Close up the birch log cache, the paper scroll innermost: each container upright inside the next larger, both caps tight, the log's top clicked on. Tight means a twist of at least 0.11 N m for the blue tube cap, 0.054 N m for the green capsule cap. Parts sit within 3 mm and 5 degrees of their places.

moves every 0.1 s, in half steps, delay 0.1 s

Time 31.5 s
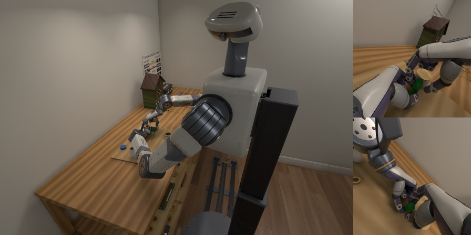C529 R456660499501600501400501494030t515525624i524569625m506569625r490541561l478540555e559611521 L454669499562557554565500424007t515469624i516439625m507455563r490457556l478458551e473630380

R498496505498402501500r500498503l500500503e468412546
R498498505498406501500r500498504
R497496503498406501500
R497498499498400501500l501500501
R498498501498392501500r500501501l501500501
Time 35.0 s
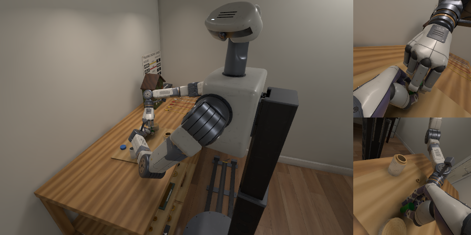C529 R455660500501600500481501402013t515534623i524562625m505562624r490540558l478540553e535599519 L454669499562557554565500424007t515469624i516438625m507455563r490457556l478458551e473630380

R502504499501612502500
R502504499501608502500r500501499l500501498e590500535
R502504499501600502500
R503504497499594503500e561526503
R502504495499594503500r499502499e553566476
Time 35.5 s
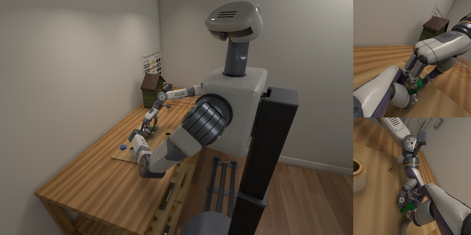C529 R455660500501600500416501446013t515534623i524562625m505562624r490541556l478542551e552599526 L454669499562557554565500424007t515468624i515438625m507455563r490457556l478458551e473630380

R501504497501596502500e538592452
R499504498502602499500
R499504498502606499500e496572444
R499504498502598499500
R499504498502584499500
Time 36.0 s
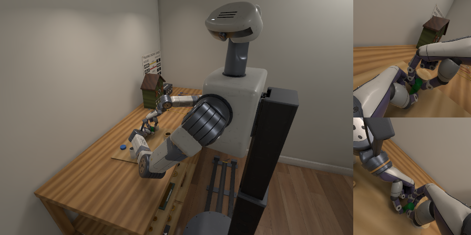C529 R455660500500600499406500535013t515534623i524562625m505562624r490543556l478542551e558619514 L454669499562557554565500424007t515468624i516438625m507455563r490457556l478458551e473630380

R500504500504556499500
hold
hold
hold
R500504500502496499500t501514495i498492497m500493497
R500502500500490500500t500501500i500499500m500499500
